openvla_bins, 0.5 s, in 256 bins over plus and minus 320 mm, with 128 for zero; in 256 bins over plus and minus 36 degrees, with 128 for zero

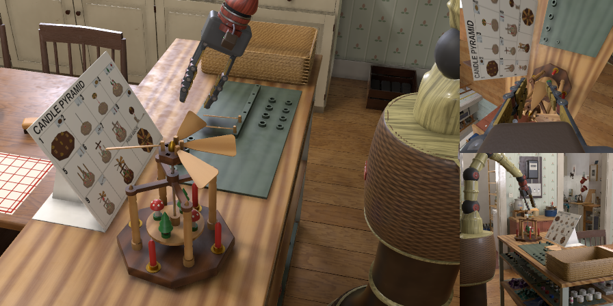R -70 -127 1199, -41 78 48, 91 33 26, 44. Base. Camera 907, 2 -82 -57

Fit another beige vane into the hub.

134 114 176 129 60 81 86 128 128 128
